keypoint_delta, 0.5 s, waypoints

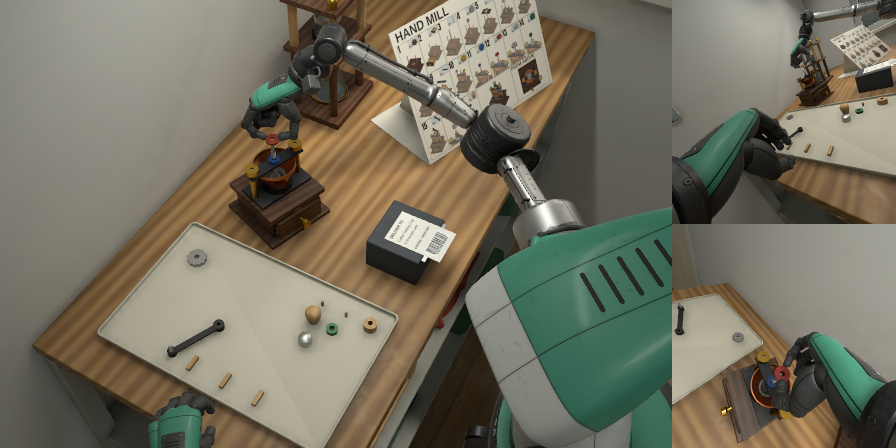R -126 952 967, -3 98 -21, -99 -1 11, 11, tips 17 27 107, 18 63 108, 7 44 67, -10 41 60, -22 41 54. L -201 1036 453, 13 83 54, 20 51 -84, 16, tips 15 -32 124, 21 -62 125, 4 -62 125, -13 -63 122, -28 -65 109. Base. Camera 2004, -1 78 63, 100 1 0

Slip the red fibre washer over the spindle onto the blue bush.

R498510502496500497505500496t500501499i500497499m500500500r500500500l500500500 L500500500501502496499498504t500500500i500500500m500499500r500499500l500501500 B500500500
